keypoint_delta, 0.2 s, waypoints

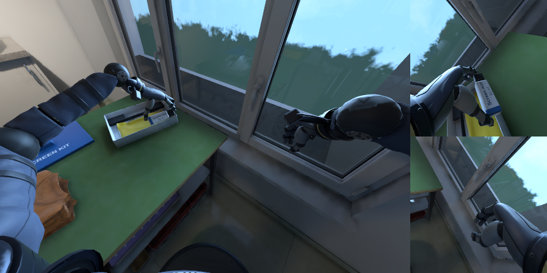R 265 348 297, 0 100 0, 14 0 99, 22, tips 15 28 124, 23 66 125, 6 66 126, -10 40 66, -22 39 59. L -198 402 525, -4 100 4, -82 -1 -57, 96, tips 15 20 119, 21 -112 121, 5 -111 123, -12 -106 122, -28 -104 102. Base. Camera 501, 0 72 69, 100 0 0

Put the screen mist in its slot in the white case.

R501499499499501497500501506t500499501i501501501m500500500r500500500l500500499 L522500493523499468523498468t498485503i499528506m500512502r500500500l500500500
